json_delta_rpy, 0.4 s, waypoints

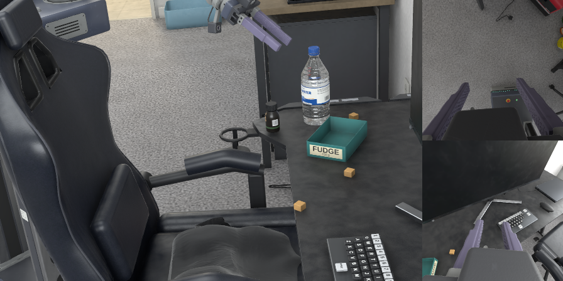R 96 -924 1159, 14 -82 -55, -99 -16 0, 32. L 792 169 1053, 0 0 -100, 0 -100 0, 80. Camera -964 -1912 1633, 58 69 -43, 73 -68 -10

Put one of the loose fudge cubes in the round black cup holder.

{"right": {"position": {"x": -8.6, "y": -21.9, "z": 0.4}, "rotation": {"roll": 0.0, "pitch": 0.0, "yaw": -6.3}}, "left": {"position": {"x": 0.1, "y": 0.3, "z": 0.2}}}
